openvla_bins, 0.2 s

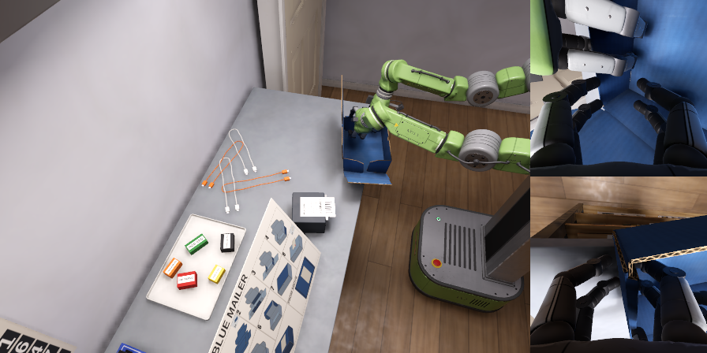R 432 -207 1397, -16 70 70, -24 66 -72, 18, tips 18 -16 145, 18 19 145, -18 22 145, -18 -5 145. L 362 -211 1344, -4 -5 100, -6 100 5, 49, tips 18 32 147, 18 -33 147, -18 -32 147, -18 31 147. Base. Camera 1036, -9 -61 -79

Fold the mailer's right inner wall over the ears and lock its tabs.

127 125 124 128 128 128 28 128 130 128 128 126 128 128 125 128 128 131 128 128 128 128 128 128 128 68 128 128 128 128 128 128 128 128 128 128 128 128 128 128 128
